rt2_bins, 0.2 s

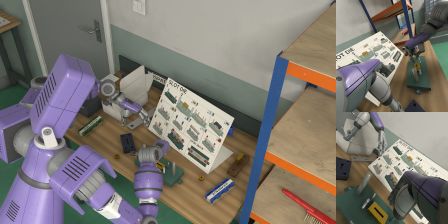R 516 -125 90, 25 8 -97, 93 26 26, 0, tips 21 44 80, 17 48 124, 6 43 74, -10 40 66. L 551 63 146, -12 -20 -97, -57 82 -10, 96, tips 15 12 123, 21 -106 124, 4 -106 125, -13 -107 122. Base. Camera -361 -878 1398, 58 47 -67, 63 -78 -1

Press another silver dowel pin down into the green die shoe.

0 128 119 130 127 128 100 255 128 128 128 128 128 128 128 128 128 128 128 128 128 128 128 128 128 128 0 128 128 128 128 128 128 128 128 128 128 128 128 128 128 128
